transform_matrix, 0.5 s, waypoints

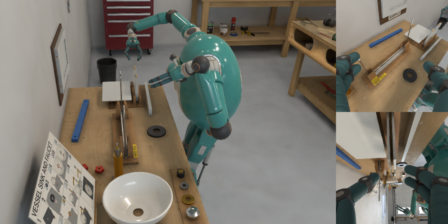R 402 -404 229, -8 76 -64, -99 -11 -1, 43, tips 0 -31 145, 12 29 147, -12 30 147. L 242 360 433, 64 -55 -54, -66 -75 0, 109, tips 0 64 145, 12 -63 147, -12 -63 147. Base. Camera 299 1714 1069, -6 -86 -51, -100 5 3
right matrix: 0.074 -0.994 -0.080 0.402 -0.637 -0.109 0.763 -0.404 -0.767 -0.006 -0.641 0.229; gripper: 0.043; thumb: 0.000 -0.031 0.145; index: 0.012 0.029 0.147; middle: -0.012 0.030 0.147
left matrix: 0.403 -0.657 0.637 0.242 -0.353 -0.754 -0.554 0.360 0.844 -0.001 -0.536 0.433; gripper: 0.109; thumb: 0.000 0.064 0.145; index: 0.012 -0.063 0.147; middle: -0.012 -0.063 0.147
base: 0.000 0.000 0.000

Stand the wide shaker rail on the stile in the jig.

right matrix: 0.073 -0.994 -0.079 0.400 -0.640 -0.107 0.761 -0.392 -0.765 -0.005 -0.644 0.213; gripper: 0.034; thumb: 0.000 -0.026 0.145; index: 0.012 0.025 0.146; middle: -0.012 0.026 0.146
left matrix: 0.404 -0.658 0.636 0.242 -0.353 -0.753 -0.554 0.360 0.844 -0.001 -0.537 0.433; gripper: 0.110; thumb: 0.000 0.064 0.146
base: 0.000 0.000 -0.001
